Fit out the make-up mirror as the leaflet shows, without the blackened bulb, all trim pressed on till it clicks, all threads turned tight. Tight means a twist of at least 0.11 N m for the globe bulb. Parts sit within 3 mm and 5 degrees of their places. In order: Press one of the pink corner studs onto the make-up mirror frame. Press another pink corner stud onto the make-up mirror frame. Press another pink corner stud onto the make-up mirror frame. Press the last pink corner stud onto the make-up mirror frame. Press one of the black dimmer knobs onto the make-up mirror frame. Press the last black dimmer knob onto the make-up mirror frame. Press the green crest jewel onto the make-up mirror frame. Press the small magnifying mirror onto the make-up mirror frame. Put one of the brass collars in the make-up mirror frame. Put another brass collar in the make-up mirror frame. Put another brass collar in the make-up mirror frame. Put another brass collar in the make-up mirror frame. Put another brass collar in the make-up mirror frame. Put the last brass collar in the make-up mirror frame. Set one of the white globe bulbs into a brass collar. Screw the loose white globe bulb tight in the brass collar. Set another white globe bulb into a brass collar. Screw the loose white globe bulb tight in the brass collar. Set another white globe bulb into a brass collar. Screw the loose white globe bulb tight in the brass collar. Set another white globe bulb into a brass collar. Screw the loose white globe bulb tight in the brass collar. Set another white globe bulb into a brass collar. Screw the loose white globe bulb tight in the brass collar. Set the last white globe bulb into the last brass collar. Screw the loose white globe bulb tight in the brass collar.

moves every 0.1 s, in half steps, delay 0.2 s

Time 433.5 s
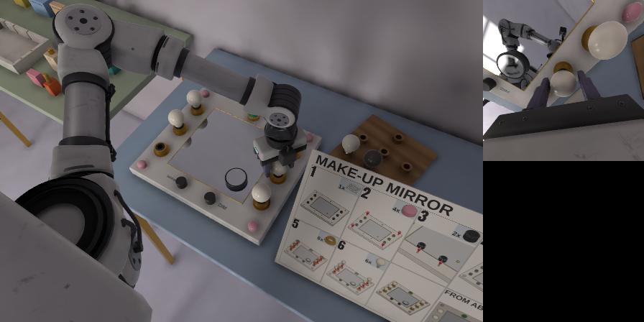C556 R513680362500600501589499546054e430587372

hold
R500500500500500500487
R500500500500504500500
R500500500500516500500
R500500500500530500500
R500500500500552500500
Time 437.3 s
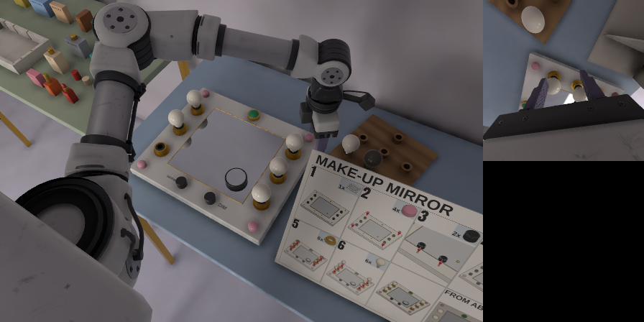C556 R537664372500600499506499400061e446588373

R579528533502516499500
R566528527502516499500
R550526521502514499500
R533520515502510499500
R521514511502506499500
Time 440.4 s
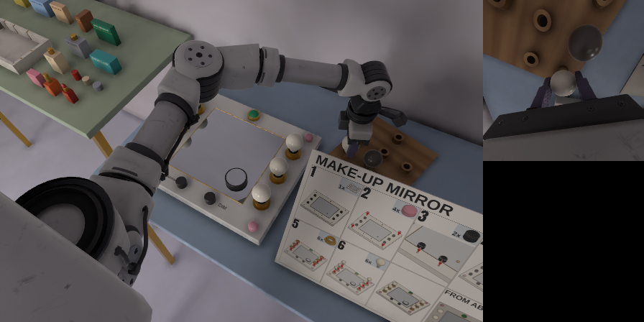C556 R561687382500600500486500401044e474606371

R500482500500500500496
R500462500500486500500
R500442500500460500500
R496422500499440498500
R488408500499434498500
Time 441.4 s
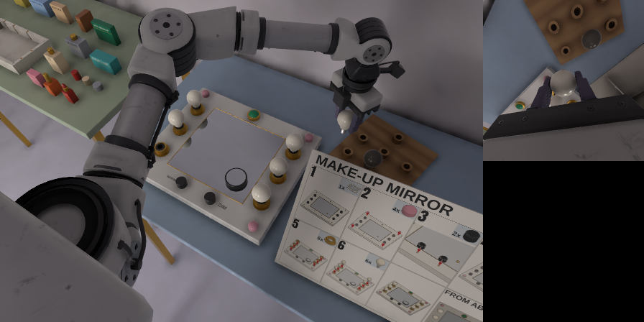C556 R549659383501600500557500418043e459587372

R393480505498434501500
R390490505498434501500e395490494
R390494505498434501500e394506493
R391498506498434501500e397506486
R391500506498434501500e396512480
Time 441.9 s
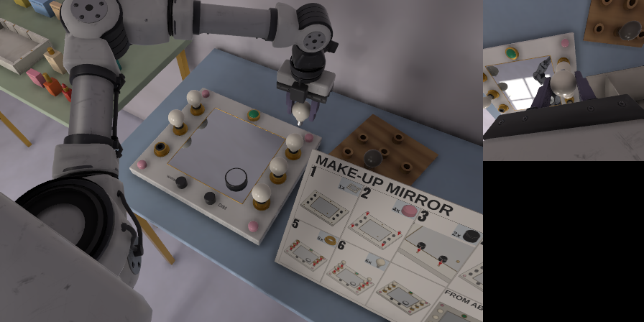C556 R521653383501600501594499465043e432581370

R390502505500434500500e396508473
R390504505500434500500e401496462
R391504506498434501500
R391506506498434501500e409502453
R390506505500434500500e408520451
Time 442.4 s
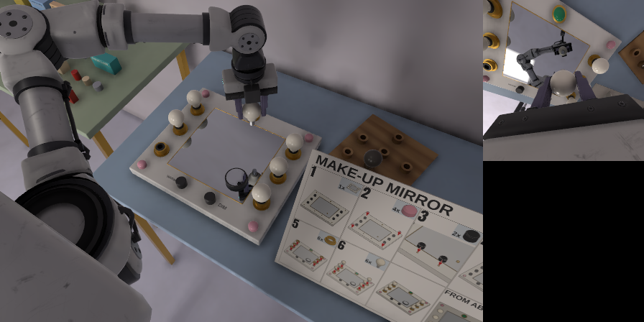C556 R492653385501600501597499525043e405581362

R392508504500434500500e414514445
R393508505500434500500e423498437
R391510506498434501500e430490433
R390510505498434501500e435492430
R392512504500434500500
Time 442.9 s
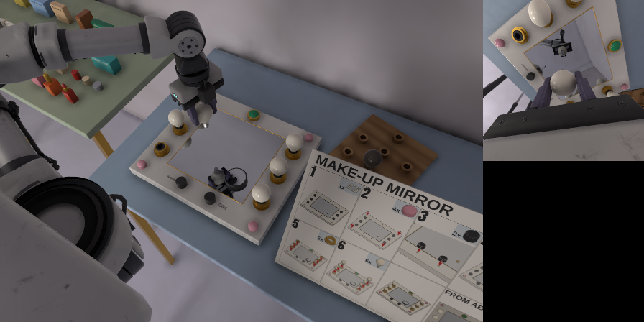C556 R466655386501600501570499572043e387583350

R399520504500434500500
R412532505500434500500
R435542505498438501500
R466546502501446502500
R487540501501460502500
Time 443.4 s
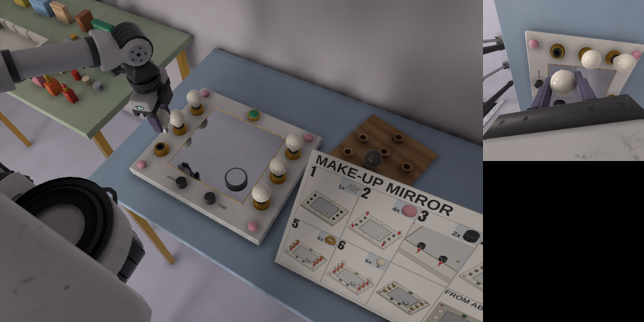C556 R439662387500600500510500599043e371582331

R497528499500476500500
R500514500
R500506500500498500500
hold
hold
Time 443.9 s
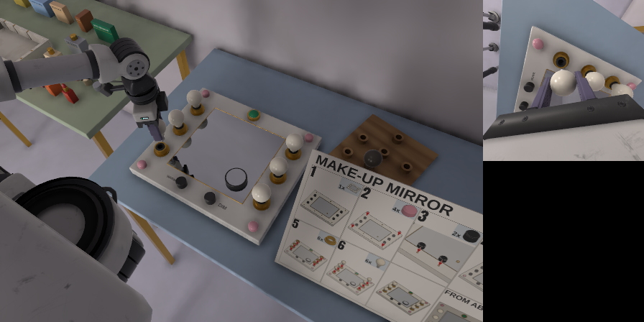C556 R437669387500600500490500599043e371583331

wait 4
R497502499
R493506497
R488512496
R486516497
R489516497
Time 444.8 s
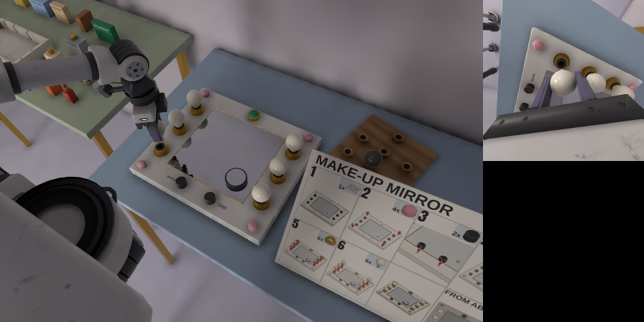C556 R436670386500600500490500600043e371584331

R493514497
R497510499
R498508501
hold
R500502500
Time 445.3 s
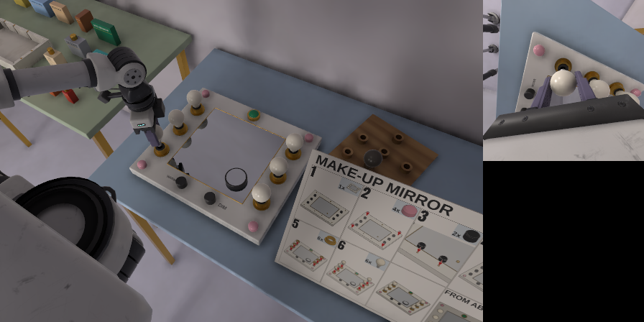C556 R434674386499600500490500600043e369586330

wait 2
R502502499
R502506499
R500508500
R500508500
R500508500
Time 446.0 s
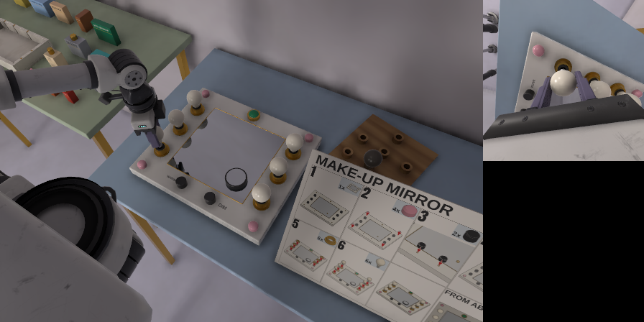C556 R434675386500600500490500600043e369586330

R499508498
R499510498
R500510500
R500506500
R500502500
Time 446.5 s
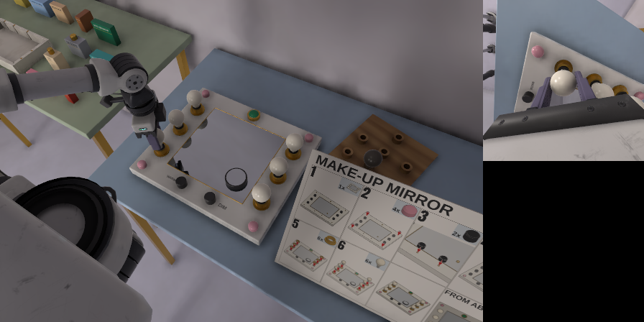C556 R434677386499600500490500600044e369588331

R500500500
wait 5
R500500500500518500500
R500500500500542500500
R502500499500574500500
R502500499500598500500
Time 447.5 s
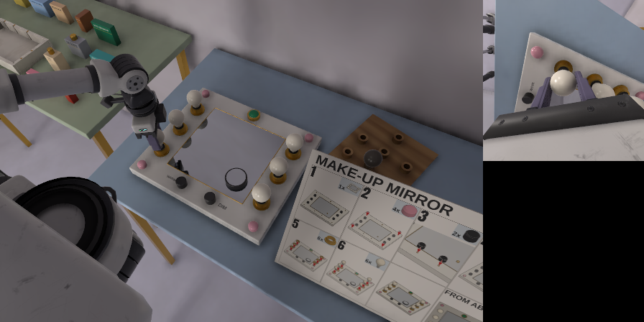C556 R434677386500600501495499600043e369588331

R502500499500612500500
R502500499500614500500
R503500501500614500500
R503502501498614501500
R503502501501614502500
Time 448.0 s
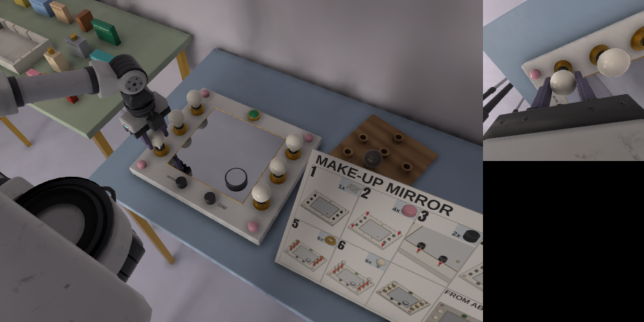C556 R434677385501600501579499561043e368590330

R503502501501614502500e498512501
R503502501500614500500
R503502501498614501500
R503502501500616500500
R503502501500616500500
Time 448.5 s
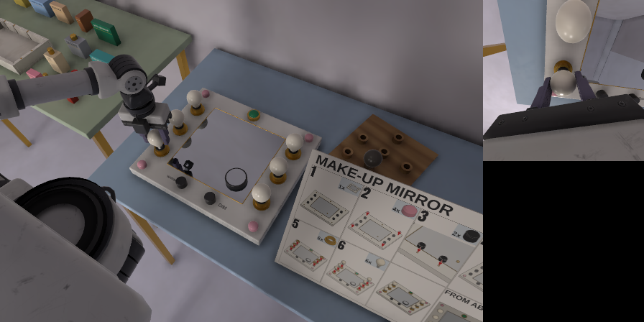C556 R434678385501600500593499463043e368592330

R503502501500614500500
R503502501500614500500
R503502501500614500500
R503502501500614500500
R504502500500614500500e499512503
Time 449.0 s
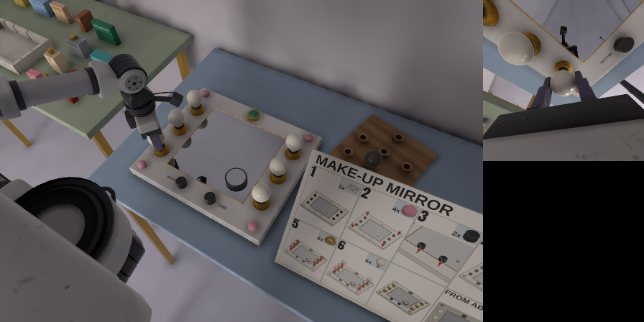C556 R434678385501600499524499403043e368593330

R504502500500614500500
R503502498500616500500
R503502498500616500500
R502502499498614501500
R502502499498614501500
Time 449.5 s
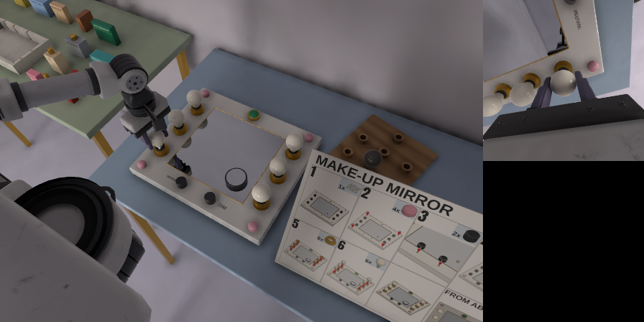C556 R434678386500600500422500438043e367595330

R502502499498614501500
R502502499501612502500
R502502499501594502500
R502502499501570502500
R502502499498540501500
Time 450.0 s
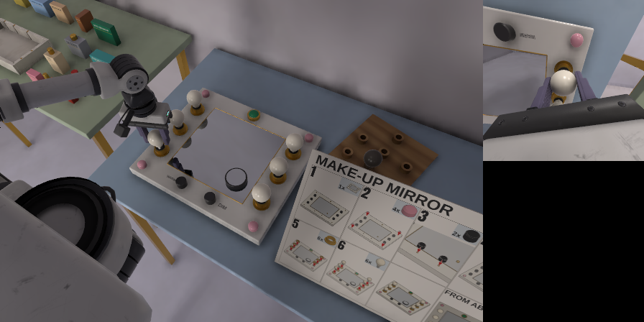C556 R434678386500600500406500534043e367596330

hold
hold
hold
R500500500500500500500
hold
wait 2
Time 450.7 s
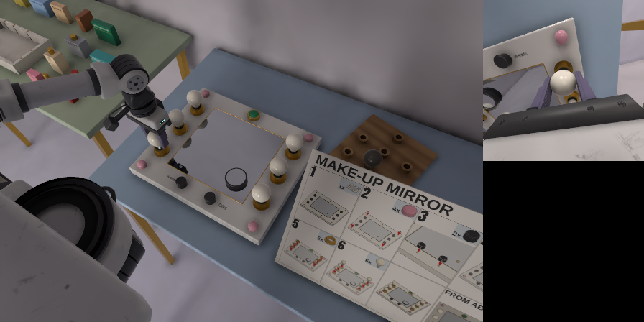C556 R434678386499600500418500557043e367596330

R502502499500498500510
R502502499500494500500
R502502499500484500500
R502502499500470500500
R500500500500448500500
R500500500500428500500
R500500500502408499500
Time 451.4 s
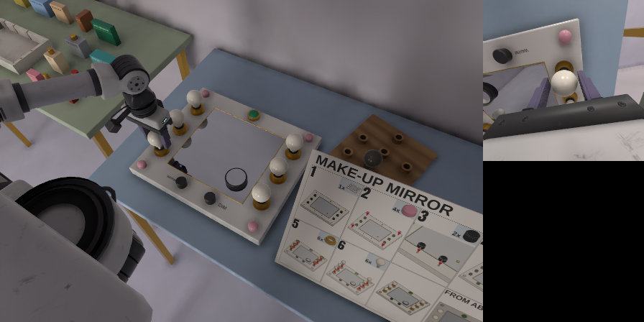C556 R434678385499600500411500546053e367596331

R500500500502394499500
R500500500500386500500
R500500500500386500500
R500500500500386500500e500500500
R500500500499386498500
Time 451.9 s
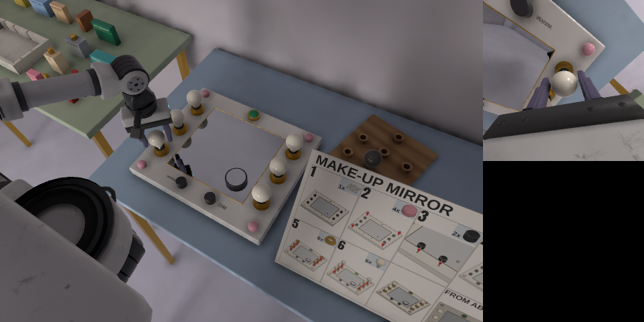C556 R434678385499600499411499455053e368594331

R500500500501386497500
R500500500502386499500
R500500500500386500500
R500500500500386500500
R500500500500386500500e499498498
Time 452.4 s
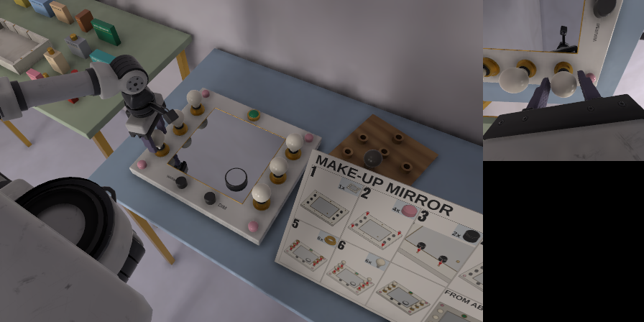C556 R434678385500600500494500400053e368593331

R500500500500386500500
R500500500502386499500
R500500500502386499500
R500500500500386500500
R500500500500386500500
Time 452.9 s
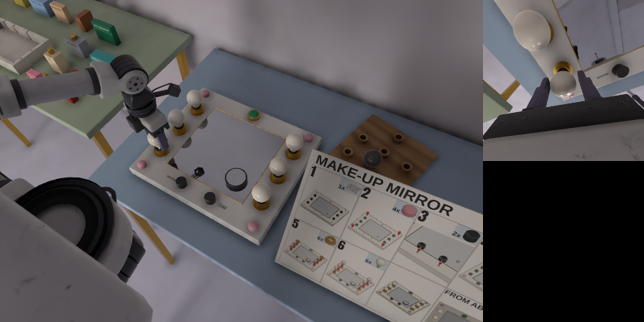C556 R434678385501600500583500444053e368591330

R501500502502386499500
R500500500502386499500e500498500
R500500500499386498500
R500500500499390498500
R500500500500408500500
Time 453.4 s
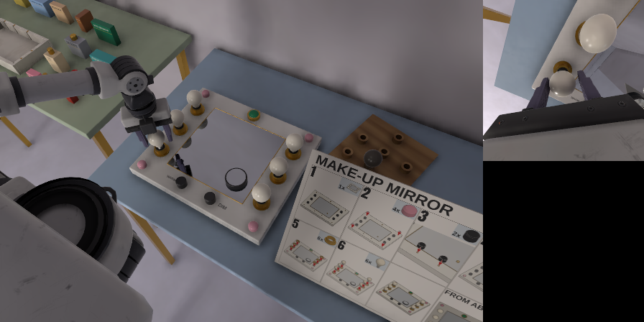C556 R434678385500600501594500534053e369589331

R500500500500434500500
R500500500500464500500
hold
hold
hold
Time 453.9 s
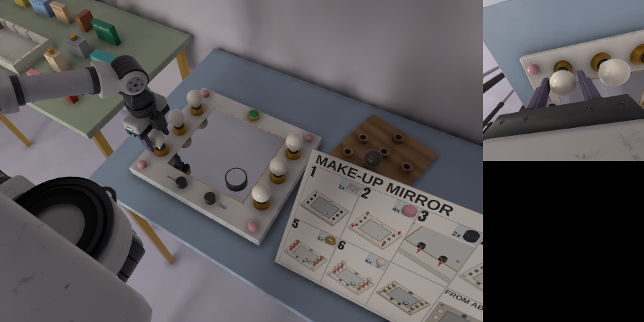C556 R434678386500600500549500587053e369588331

R500500500500502500487
R500500500500504500500
R500500500500514500500
R500500500500530500500
R500500500500552500500
R501500502500572500500
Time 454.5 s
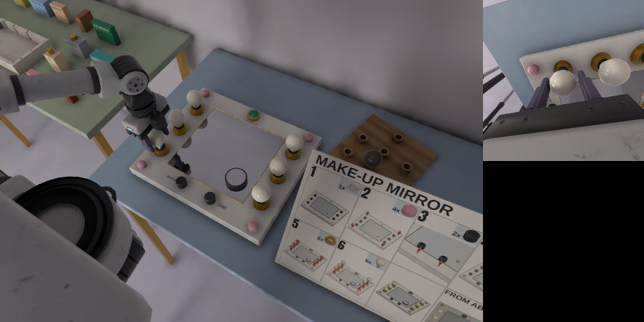C556 R434678385500600500552500585053e369588331

R501500502500592500500
R501500502500606500496
R501500502500614500500
R501500502501616502500
R501500502501614502500e498514501
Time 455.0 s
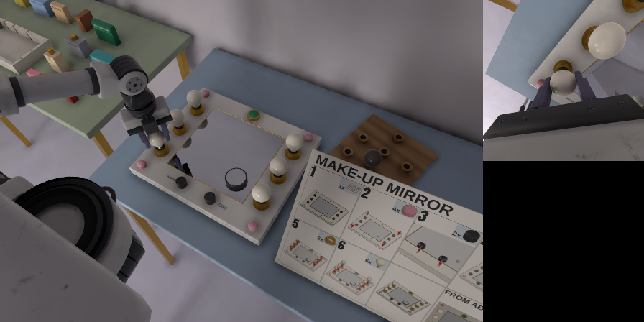C556 R434678385501600500598499522043e368590330

R501500502500614500500
R504500502500614500500
R504500502500614500500
R504500502500616500500
R503500501500616500500
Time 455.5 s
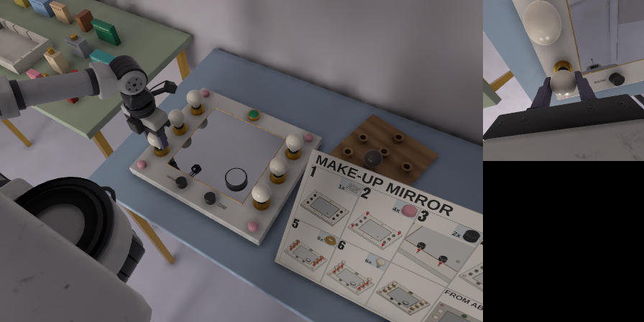C556 R434679385501600500575499434043e368592330

R503500501500614500500
R504500500500614500500
R504500500500614500500
R504500500500616500500
R504500500500616500500
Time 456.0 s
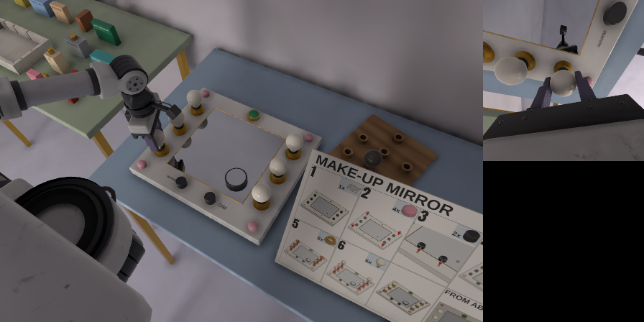C556 R433679386500600499471499404043e368593331

R503500498500614500500
R503500498498614501500e498512501
R503500498498616501500
R503500498498616501500
R502500499500612500500
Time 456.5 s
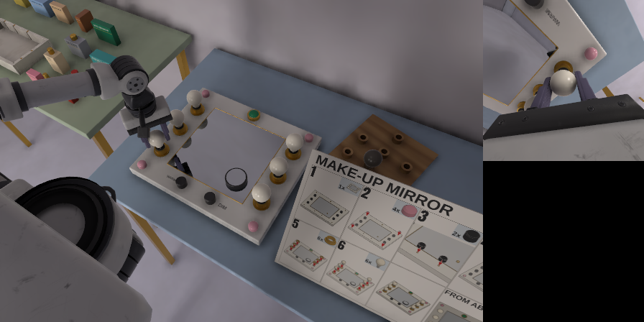C556 R434679386500600500403500477043e367596330

R501500497500600500500
R501500497501582502500
R501500497501548502500
hold
hold
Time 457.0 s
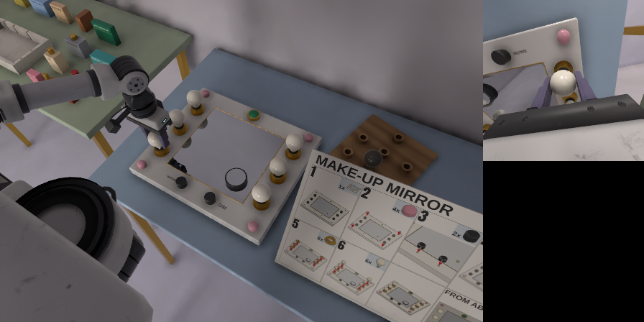C556 R434679386500600500417500556043e367596330

hold
R500500500500500500500
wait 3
R499500498500498500510
R499500498500496500500
R501500497498484501500
R501500497498470501500
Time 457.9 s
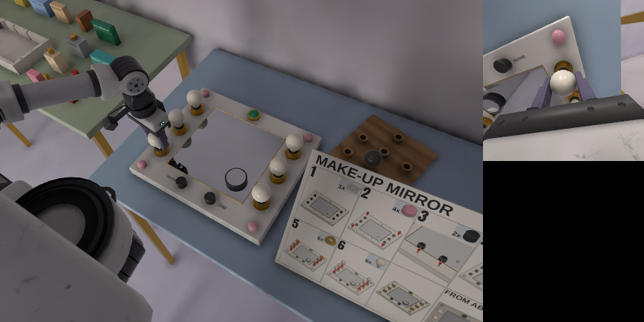C556 R434679386500600500422500562043e367596330

R500500500500448500500
R498500501500428500500
R500500500500406500500
R500500500500394500500
R500500500502388499500
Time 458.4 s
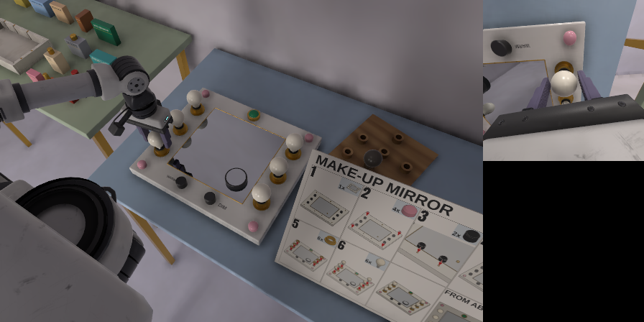C556 R434679385499600499403500522053e368595331

R500500500502386499500
R500500500500386500500e501502502
R500500500500386500500
R500500500499386498500
R502500499499386498500
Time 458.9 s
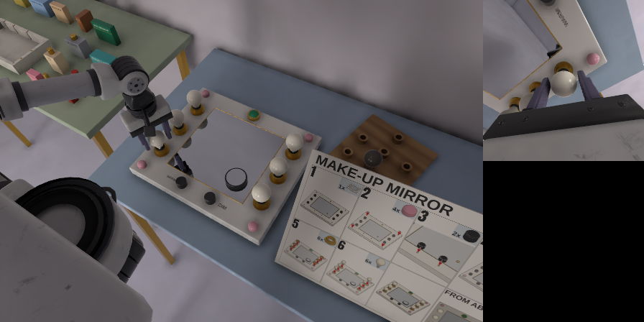C556 R434679385500600499430499428053e368594331

R500500500500386500500
R500500500502386499500
R500500500502386499500
R500500500500386500500
R500500500500386500500e500498500
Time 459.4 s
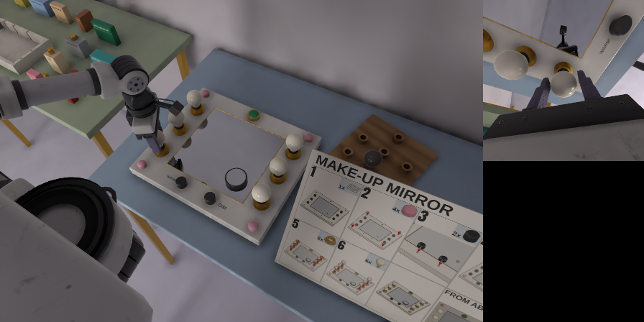C556 R434679385501600499517499401053e368593331

R500500500500386500500
R500500500502386499500
R500500500502386499500
R500500500502386499500
R500500500500384500500
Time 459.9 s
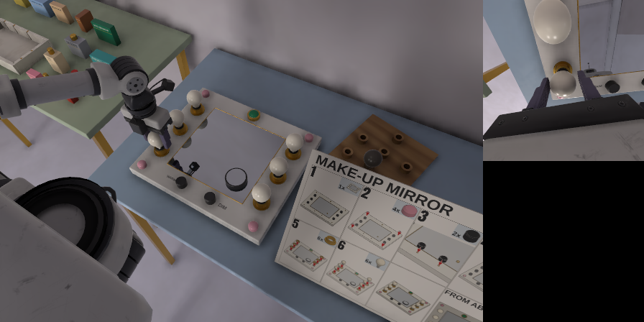C556 R434679385500600500594500465053e368591331

R500500500499386498500
R501500502499390498500
R500500500500414500500
R500500500500442500500e500500500
R500500500500470500500
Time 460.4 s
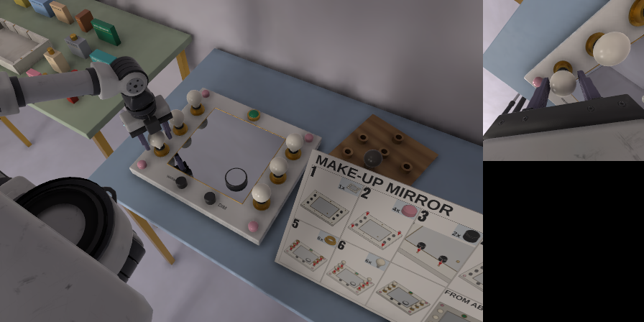C556 R434679386500600500573499569053e369588331

hold
hold
R500500500500502500487
R500500500500504500500
R500500500500516500500
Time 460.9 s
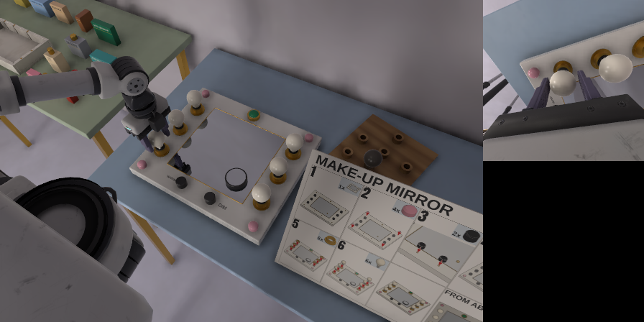C556 R434679386500600500558500581053e369588331

R500500500500530500500
R500500500500552500500
R501500502500572500500
R501500502500592500500
R501500502500606500496
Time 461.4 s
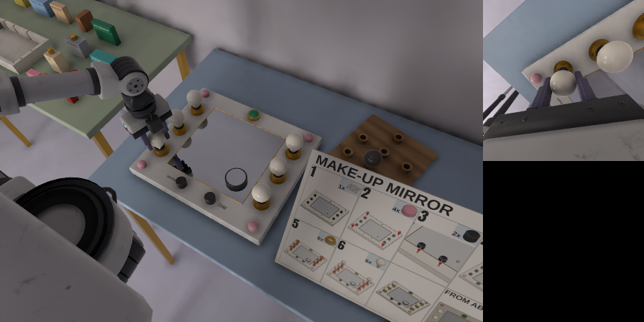C556 R434679385500600500584500555044e369589331

R501500502500614500500
R501500502500616500500
R501500502500614500500
R501500502501614502500
R501500502501614502500
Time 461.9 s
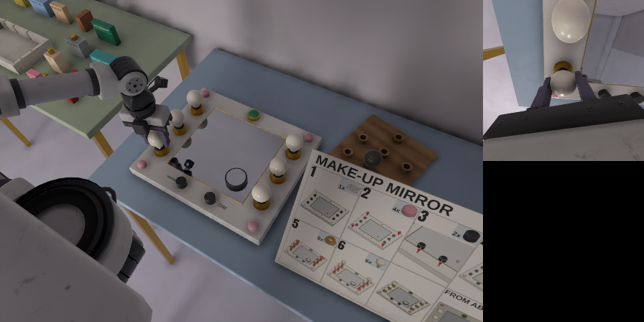C556 R434679385501600500591499459044e368591330

R503500501500614500500
R503500501500614500500e499514503
R503500501500616500500
R503500501500616500500
R503500501500614500500
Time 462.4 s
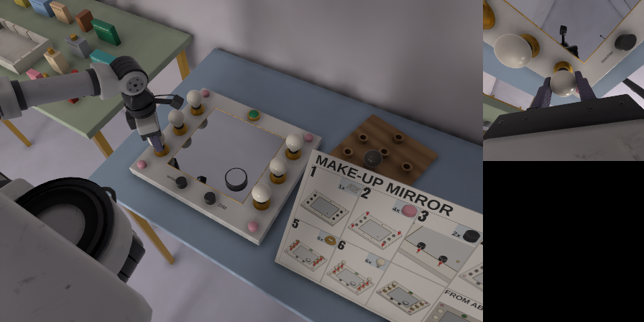C556 R434679385500600499510499401044e368593331

R503500501500614500500
R503500501500616500500
R503500501500616500500
R502500499500614500500
R502500499500614500500
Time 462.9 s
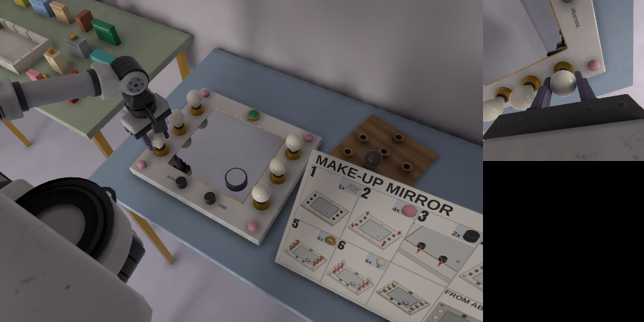C556 R434679386500600499426499433044e368594331

R502500499500614500500
R502500499501614502500
R502500499501608502500
R502500499499582503500e498508501
R500500500499548503500
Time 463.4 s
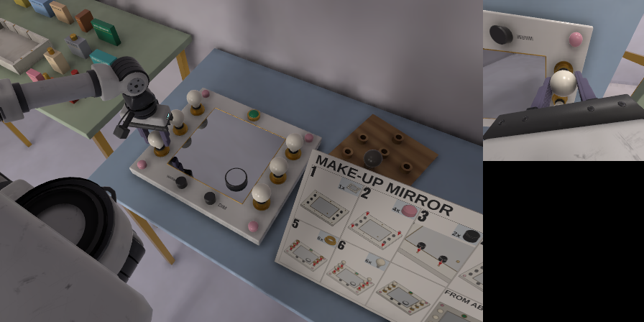C556 R434679386500600500408500539044e367595330

R500500500500522500500
hold
hold
hold
R500500500500498500510
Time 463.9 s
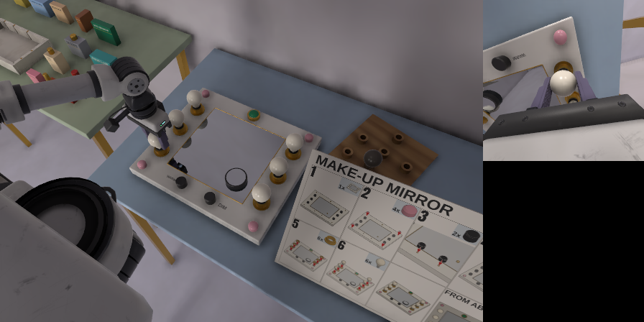C556 R434679386500600500419500559044e367596330

R500500500500496500500
R500500500500484500500
R500500500500470500500
R500500500500448500500
R500500500500428500500
R500500500500408500500
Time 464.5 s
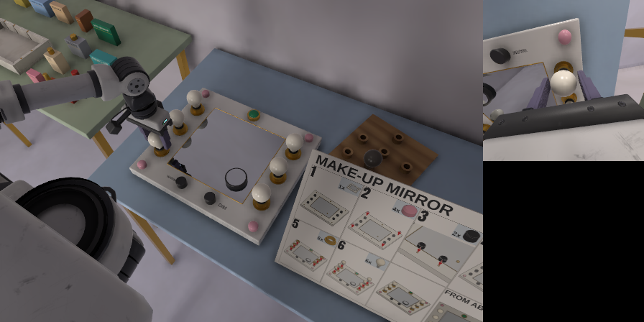C556 R434679386500600500408500539054e367596331

R500500500500394500500
R500500500500388500500
R500500500500386500500
R500500500502386499500
R502500499502386499500
